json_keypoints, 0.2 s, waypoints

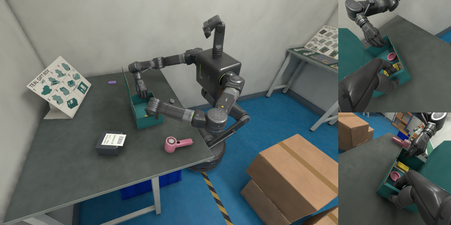R 509 -123 860, -13 0 -99, 1 100 0, 5, tips 16 32 124, 22 51 125, 4 53 125, -13 53 121, -27 53 109. L 509 124 867, -13 0 -99, -2 100 1, 5, tips 16 -41 123, 23 -60 124, 7 -61 124, -10 -42 56, -22 -42 51. Base. Camera 699 804 1569, -28 -68 -68, -93 36 2
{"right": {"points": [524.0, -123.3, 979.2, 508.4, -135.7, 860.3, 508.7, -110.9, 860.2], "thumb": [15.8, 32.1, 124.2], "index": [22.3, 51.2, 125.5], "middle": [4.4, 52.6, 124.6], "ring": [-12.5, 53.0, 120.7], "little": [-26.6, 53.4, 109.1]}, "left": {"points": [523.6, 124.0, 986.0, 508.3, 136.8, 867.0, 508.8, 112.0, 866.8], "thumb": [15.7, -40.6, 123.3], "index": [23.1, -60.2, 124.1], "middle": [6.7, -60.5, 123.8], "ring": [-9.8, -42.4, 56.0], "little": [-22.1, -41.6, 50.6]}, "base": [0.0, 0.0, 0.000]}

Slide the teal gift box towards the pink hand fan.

{"right": {"points": [523.8, -122.8, 979.3, 508.3, -132.7, 860.3, 508.6, -112.7, 860.3], "thumb": [17.4, 52.4, 117.2], "index": [20.2, 39.6, 120.5], "middle": [4.2, 49.9, 123.0], "ring": [-12.5, 52.8, 120.9], "little": [-26.6, 53.3, 109.1]}, "left": {"points": [523.5, 123.8, 986.2, 508.4, 134.2, 867.2, 508.7, 114.2, 867.1], "thumb": [17.4, -56.3, 116.7], "index": [22.3, -54.9, 122.3], "middle": [6.0, -54.2, 121.1], "ring": [-9.9, -41.9, 56.7], "little": [-21.7, -41.7, 50.5]}, "base": [2.0, -11.6, 0.105]}
